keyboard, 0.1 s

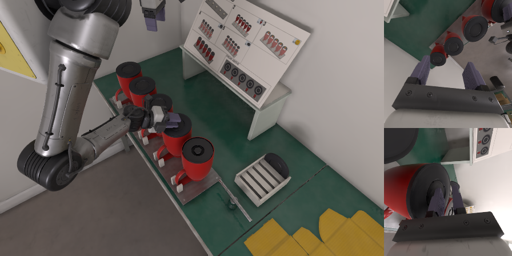R -63 699 604, 85 42 32, 40 -91 15, 20. L -134 440 869, 0 100 0, -28 0 -96, 71. Base. Camera 1691, 0 78 63, 100 0 0

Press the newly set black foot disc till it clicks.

R> f3
